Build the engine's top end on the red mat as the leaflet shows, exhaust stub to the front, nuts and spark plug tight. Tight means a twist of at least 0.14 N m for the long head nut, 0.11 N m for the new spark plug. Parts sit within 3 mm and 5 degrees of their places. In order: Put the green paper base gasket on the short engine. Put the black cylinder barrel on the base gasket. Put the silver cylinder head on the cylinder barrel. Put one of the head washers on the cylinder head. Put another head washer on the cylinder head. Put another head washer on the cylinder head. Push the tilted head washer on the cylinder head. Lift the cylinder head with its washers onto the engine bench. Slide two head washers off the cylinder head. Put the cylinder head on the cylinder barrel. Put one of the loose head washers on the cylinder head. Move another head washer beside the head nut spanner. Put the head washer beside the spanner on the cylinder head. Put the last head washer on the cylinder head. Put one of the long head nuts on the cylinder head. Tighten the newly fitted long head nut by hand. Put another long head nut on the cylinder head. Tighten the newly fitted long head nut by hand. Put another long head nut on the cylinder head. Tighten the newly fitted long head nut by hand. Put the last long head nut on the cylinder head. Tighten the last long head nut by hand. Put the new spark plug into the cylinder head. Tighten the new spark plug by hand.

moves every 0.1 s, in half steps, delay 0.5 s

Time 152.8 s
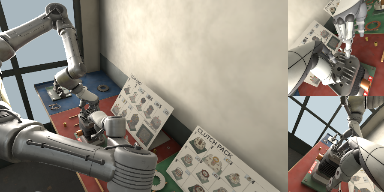C535 R461678425480594527444466576074t509490633i516613634m507547581r489543571e506602319 L451677448500600500400500499025t514478634i515421635m507452568r489453560e398574513

R496506500 Lt503477495
Lt503477494i503523494
R497500501 Lt503477494
Lt503477494
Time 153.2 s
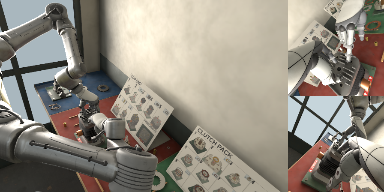C535 R461682426480594527445466576074t509490633i516613634m507547581r489543571e506605320 L451677449500600500400500499025t514478634i516422635m507452568r489453560e398574513

Lt503477495
Lt503477495
R496500500i500499500 Lt502477495
Lt502477494
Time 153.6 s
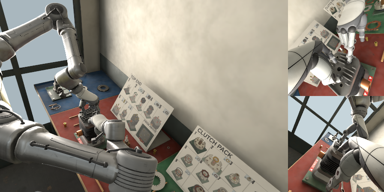C535 R461683426480594528445466576074t509490633i516613634m507547581r489543571e506606320 L451677448500600500400500499025t514479634i516422635m507452568r489453560e398574513

Lt502477494
Lt502477494
Ri500503499 Lt502477495
Ri500504499 Lt502477495
Lt502477494
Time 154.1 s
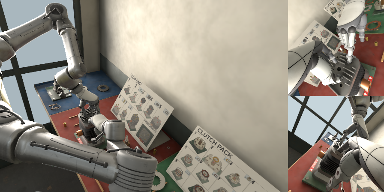C535 R461684426480594528445466576073t509490633i516611635m507547581r489543571e506606320 L451677448500600500400500499025t514478634i517422635m507452568r489453560e398574513

Ri500503499 Lt502477494
R495498502 Lt502477494
R493498501 Lt502477495
R491498500 Lt502477495
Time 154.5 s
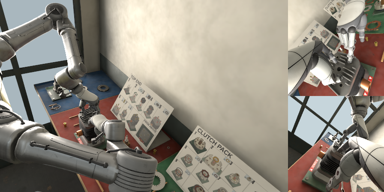C535 R461684426480594528445466576073t509490633i516611635m507547581r489543571e506606320 L452677448500600500400500499025t514478634i517422635m507452568r489453560e398575513

Ri500499500 Lt502477494
R493498501 Lt502477494
R493498501 Lt502477494
R493498501 Lt502477495
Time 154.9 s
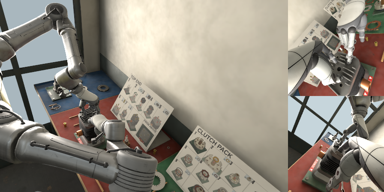C535 R461684426480594528445466576074t509490633i516614634m507547581r489543571e506606320 L451677449500600500400500499025t514478634i517422635m507452568r489453560e398574513

Lt502477495
Lt502477495
Lt502477494
Lt502477494
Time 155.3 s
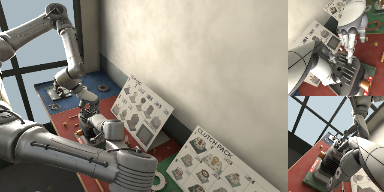C535 R460684426480594528445466576074t509490633i516612634m507547581r489543571e506606321 L451677449500600500400500499025t514478634i517422635m507452568r489453560e398574513

Lt502477494
Lt502477495
Lt502477495
Lt502477495
Lt502477494
R496498500 Lt502477494
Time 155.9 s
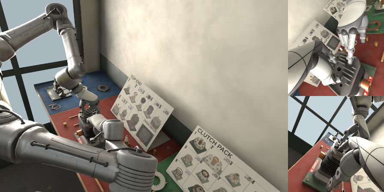C535 R459684426480594528445466576074t509490633i516613634m507547581r489543571e506606321 L451677449500600500400500499025t514478634i517422635m507452568r489453560e398574513

R496496500 Lt502477494
R496492500 Lt502477495
R498486499 Lt502477495
R499482497 Lt502477495
R503480495 Lt502477494
R508480489 Lt502477494
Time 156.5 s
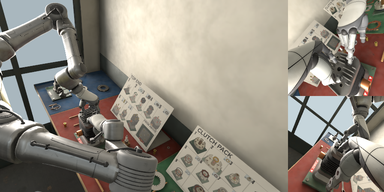C535 R459683426480594528445466576074t509490633i516613634m507547581r489543571e506606321 L451677449500600500400500499025t514478634i517422635m507452568r489453560e398574513

R512482486 Lt502477494
R509486487 Lt501477495
R505490491 Lt501477495
Lt501477495
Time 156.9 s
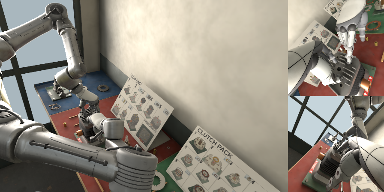C535 R460680425480594528445466576074t509490633i516613634m507547581r489543571e506604320 L451677449500600500400500499025t514478634i517422635m507452568r489453560e398574513

Lt501477494
Lt501477494
R497498501 Lt501477494
Lt501477495
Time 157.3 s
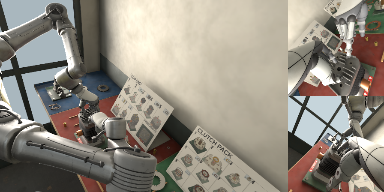C535 R462678423480594528445466576074t509490633i516613634m507547581r489543571e505601316 L451677448500600500400500499025t514478634i517422635m507452568r489453560e398574513

Lt501477495
Lt501477494
Lt501477494
Lt501477494
Lt501477495
R495502502 Lt501477495
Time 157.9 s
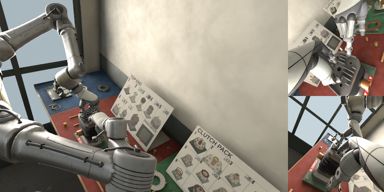C535 R463678423480594528445466576074t509490633i516613634m507547581r489543571e505601316 L451677449500600500400500499025t514478634i517422635m507452568r489453560e398574513

R490504506 Lt501477495
R487508511 Lt501477494
R484512514 Lt501477494
R485514512 Lt501477494
R488512510 Lt501477494
R493510505 Lt501477495
